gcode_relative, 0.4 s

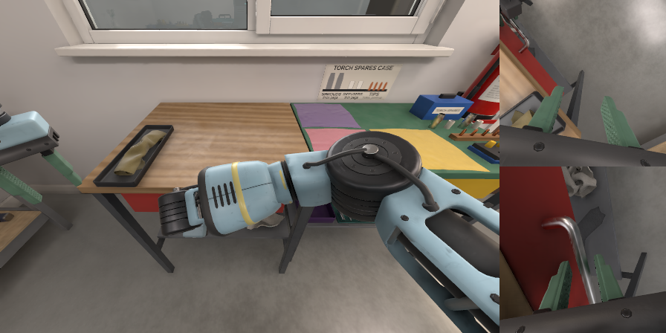R 543 127 694, 55 -1 -84, -84 2 -55, 30. L 456 355 909, 0 -8 -100, -64 76 -6, 50. Base. Head 0 42. Camera 247 0 1147, 74 0 -67, 0 -100 0

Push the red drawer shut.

T1 G91 G1 X-4.0 Y-0.1 Z5.8 A0.0 B0.0 C0.0 S30.2
